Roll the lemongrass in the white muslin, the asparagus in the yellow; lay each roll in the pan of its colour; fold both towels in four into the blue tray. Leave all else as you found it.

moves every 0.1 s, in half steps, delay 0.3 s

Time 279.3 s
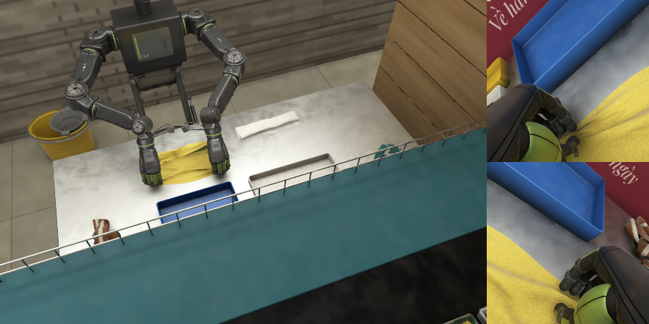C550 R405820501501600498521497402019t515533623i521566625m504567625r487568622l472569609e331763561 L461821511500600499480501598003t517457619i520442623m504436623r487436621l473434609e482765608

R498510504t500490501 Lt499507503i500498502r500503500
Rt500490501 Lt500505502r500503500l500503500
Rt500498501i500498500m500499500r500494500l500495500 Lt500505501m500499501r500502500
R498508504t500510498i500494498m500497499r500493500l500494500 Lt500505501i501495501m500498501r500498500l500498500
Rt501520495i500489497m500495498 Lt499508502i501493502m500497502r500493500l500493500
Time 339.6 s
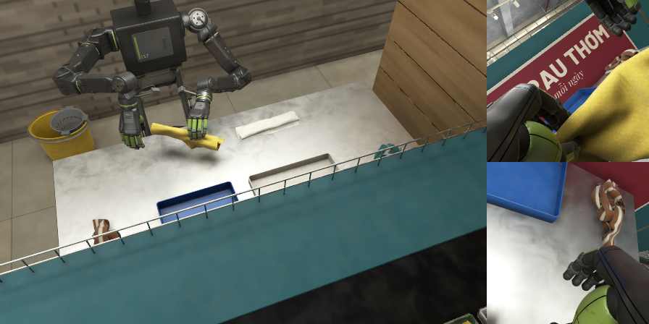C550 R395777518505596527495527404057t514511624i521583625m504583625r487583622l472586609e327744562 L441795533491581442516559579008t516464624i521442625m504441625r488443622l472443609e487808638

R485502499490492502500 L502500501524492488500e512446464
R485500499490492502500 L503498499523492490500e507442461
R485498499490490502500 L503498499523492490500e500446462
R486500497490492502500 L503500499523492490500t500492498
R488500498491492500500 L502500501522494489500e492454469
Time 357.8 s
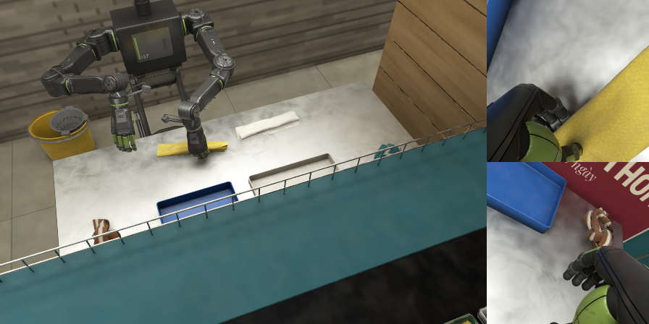C550 R387779515500600508512508401057t514511624i521583625m504583625r487583622l472586609e315748564 L444817537515586549502450587015t515468625i521438626m504439625r488438622l472437609e470766602

L502496501486498502500t500505500i500496500m500495500r500495500l500495500
L502494501484498501500t500501500i500499500m500499500r500499500l500499500
L502486501482500504500t500506500i500494500m500494500r500494500l500494500
L502472501478500507500t500502500i500498500m500498500r500499500l500499500
L507464504476498508500t500507500i500494500m500493500r500493500l500493500
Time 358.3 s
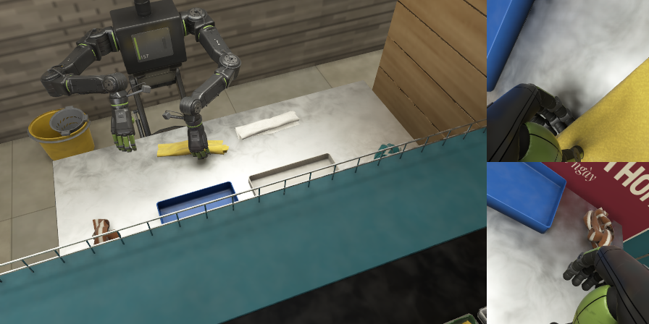C550 R387779515500600509512509401057t514511624i521583625m504583625r487583622l472586609e315748564 L444817535514592537502462592025t515473625i521433626m504433625r487433622l472431609e476767605

L511460508475498509500t500502500i500498500m500498500r500498500l500499500
L523462516475500509500t500507500i500494500m500494500r500494500l500493500
L539466529478502507500t500501500i500499500m500499500r500499500l500499500
L550474538481502506500t500505500i500495500m500495500r500495500l500494500
L556478540484504505500t501500500i500500499m501500500r500500499l500500499
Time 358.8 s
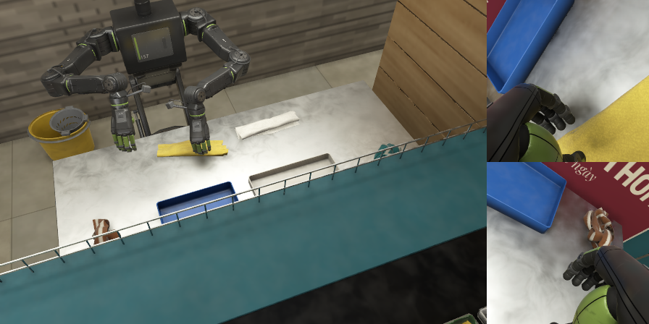C550 R387779515500600509512509401057t514511624i521583625m504583625r487583622l472586609e315748564 L445809535507598517503483598036t515478625i521428626m504427625r487427622l472426609e486767611

L556482540487504504500t501505500i500495500m500496500r500496500l500495500
L556484540487504502500t500501500i500499500m500500499r500499500l500499500
L556484540487504502500t500505500i500495500m500495500r500495500l500496500
L556484540487506504500t500501500i500500499m500499500r500499500l500499500
L554482539487506504500t500504500i500496500m500496500r500496500l500496500
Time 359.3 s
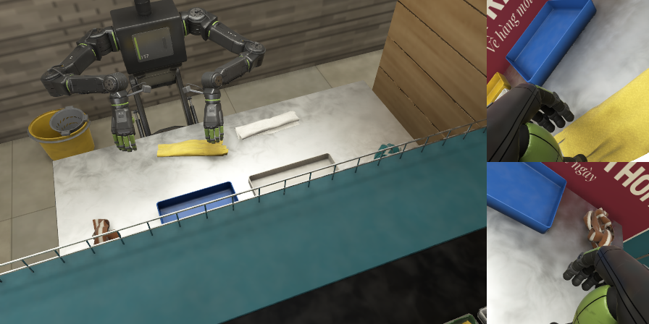C550 R387779515500600508512508401057t514511624i521583625m504583625r487583622l472586609e315748564 L459803544503600501506499600046t515484625i521422626m504423626r487422622l472419609e503768627

L549486537489504503500t500501500i500499500m500499500r500499500l500499500
L539488529492502503500t500503500i500497500m500497500r500497500l500498500
L529490522494502503500i500498500
L519492515496502503500
hold
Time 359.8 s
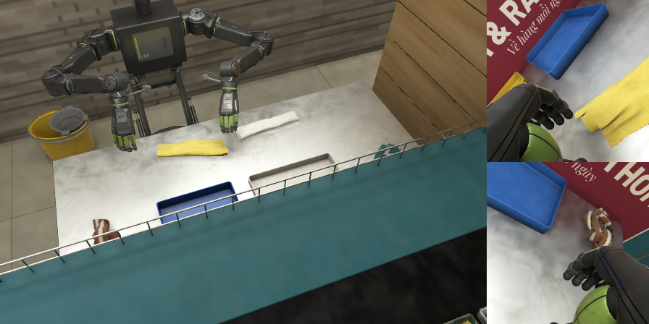C550 R387779515499600508512508401057t514511624i521583625m504583625r487583622l472586609e315748564 L473800553500599489510511599053t515487625i521419625m504419625r487418622l472416609e513768647

hold
hold
hold
hold
L496498500
hold
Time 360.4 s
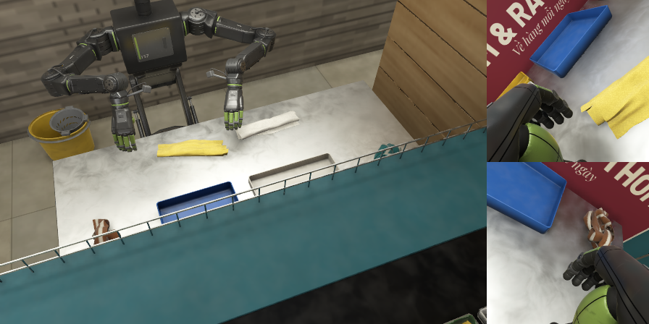C550 R387779515499600508512508401057t514511624i521583625m504583625r487583622l472586609e315748564 L476799555498599486511514598057t515489625i521417625m504417625r487417622l472415609e516768653

hold
hold
B500504500
B500514500
B501527500
B501539500
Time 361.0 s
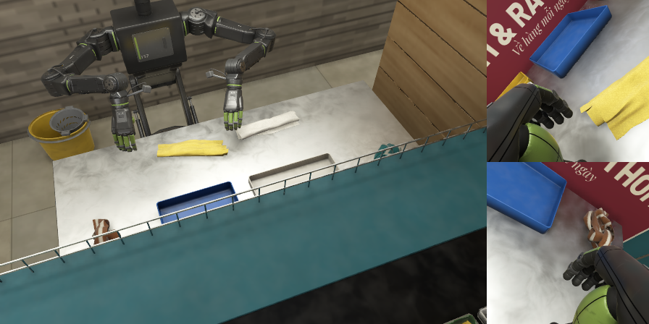C550 R387779515499600508512508401057t514511624i521583625m504583625r487583622l472586609e315748564 L476799555498599486511514598057t515489625i521417625m504417625r487417622l472415609e515768652

B501548500
B501554500
B501556500
B501555500
B501549500
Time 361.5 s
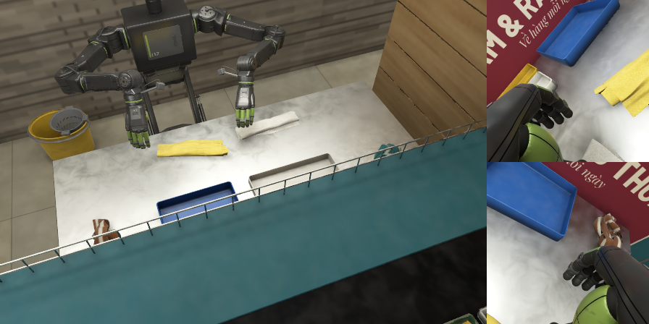C550 R402779519500600509512509401057t514511624i521583625m504583625r487583622l472586609e331747568 L491799560499599487511514598057t515489625i521417625m504417625r487417622l472415609e531768658

B501540501
B500529500
L491496500 B500517500
hold
hold
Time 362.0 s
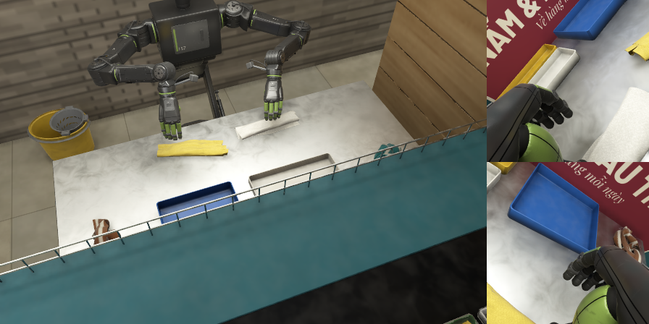C550 R430779528499600508512508401057t514511624i521583625m504583625r487583622l472586609e356748577 L518799569498599486511514598057t515489625i521417625m504417625r487417622l472415609e557768665

hold
hold
hold
hold
hold
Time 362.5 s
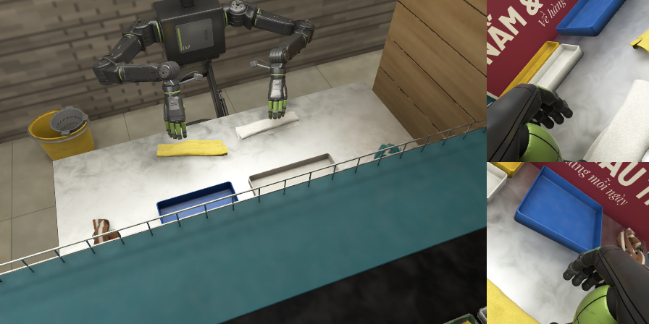C550 R432779529500600509512509401057t514511624i521583625m504583625r487583622l472586609e360748578 L520799569499599486511514598057t515489625i521417625m504417625r487417622l472415609e560768667

hold
hold
R498510504498502499500 L496502503502496501500t500502500i500499500m500498500r500499500l500499500
R500522509t501499500i500501500m500501500r500502500l500501500 L496506503502490501500t500504500i500496500m500496500r500496500l501498500
R502538514496504498500 L495512504504482500500
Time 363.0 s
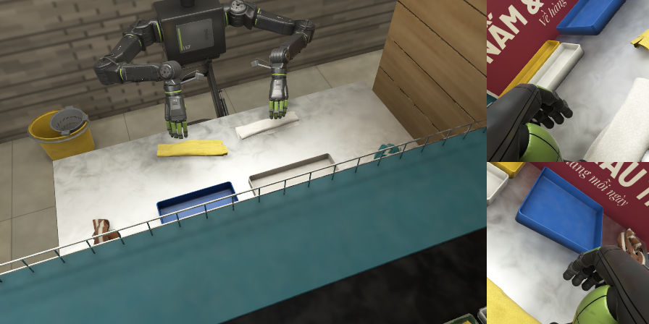C550 R433779529499600508512508401057t514511624i521583625m504583625r487583622l472586609e360748578 L521799570498599486511514598057t515489625i521417625m504417625r487417622l472415609e561768667

R502550517497506496500t500498500i500502500m500502500r500502500l500502500 L495516506506476501500t500505500i500495500m500496500r500495500l501498500
R503558520497508496500 L492518507507472504500i500497500m500497500
R501558519495508497500t500498500i500502500m500502500r500502500 L492520507507472504500t500505500i500496500m500495500r500496500l500497499
R504558518495508497500r500501500l500501500 L494520508507474504500l500496499
R504556518496506495500t500498500i500502500m500502500r500502500 L495520506507474504500t500505500i500496500m500495500r500496500l500495499
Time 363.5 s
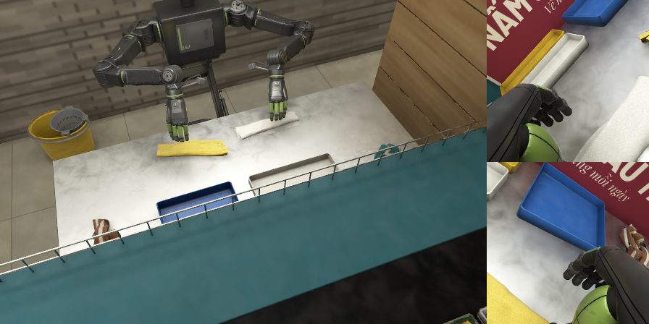C550 R433787531501600506509506401060t515510624i521584625m504584625r487585622l472587609e359751578 L521802571499599489499511599065t515493625i521413625m504413625r487412622l473412609e560769665

R503556520496506495500 L495518506507474504500m500497500l499496499
R501554519496508498500t500498500l500501500 L495518506507476504500t500503500i500497500m500497500r500497500l499497499
R502544514496506498500i500501500m500501500 L495514506505480503500
R502530510 L497508505504486502500
R499514506498502499500 L496502503
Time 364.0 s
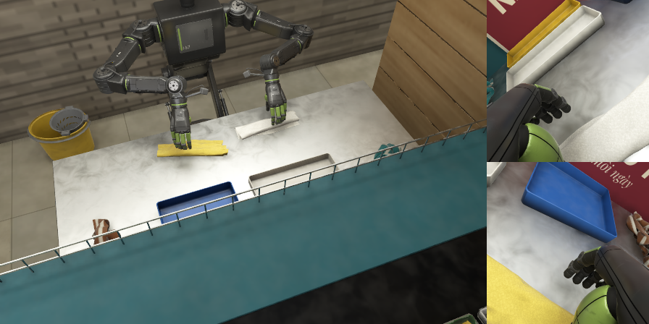C550 R435804536505600502502501400065t515507624i521587625m504587625r487588622l472589609e357761579 L519808572496600496471503596079t515500625i521407625m504406625r487406622l473406608e558772660

L497500501500498500500
hold
hold
hold
hold
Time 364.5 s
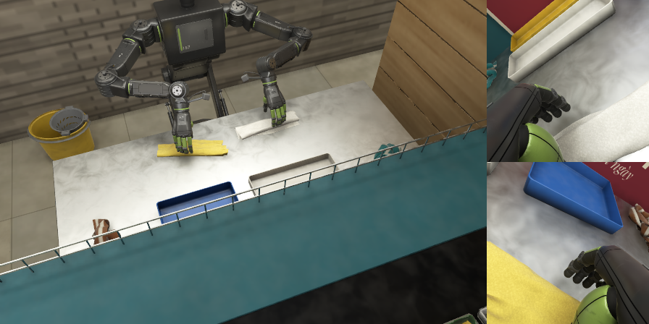C550 R435810538505600500499500400067t515506624i521587625m504587625r487588622l472590609e357763579 L518810573495600498463500593081t515501625i521406625m504405625r487405622l472404607e557772659

hold
hold
R500498500
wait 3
R497502501 L501504503
R497510501 L500510504
R499520502502500501500 L498520504
R500526500 L498526504
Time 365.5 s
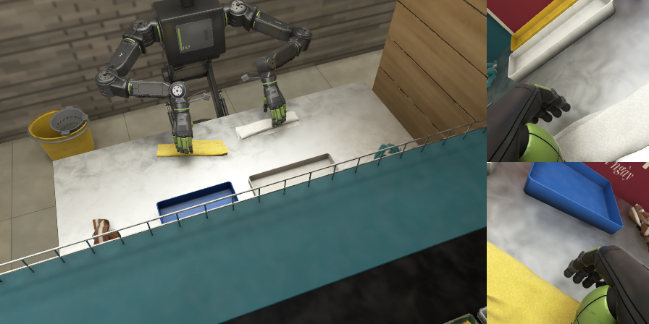C550 R435810537505600500499500400067t515506624i521587625m504587625r487588622l472590609e357763579 L518810573495600498463500593081t515501625i521406625m504405625r487405622l472404607e557772659

R500528500502500501500 L498528504
R498526499501500503500t500501500 L500526504
R499520502 L500522504502500501500
R499514502 L501514503
R499506502 L499506502
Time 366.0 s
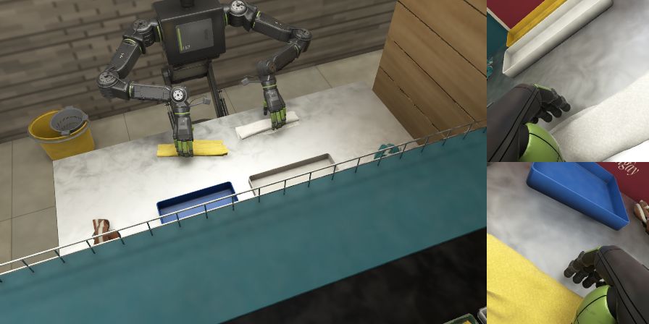C550 R435816537505600501499501400067t515506624i521587625m504587625r487588622l472590609e357765579 L518816573495600498463500593081t515501625i521406625m504405625r487405622l472404607e557775660

hold
R499498502
hold
hold
L499500502
R499500502
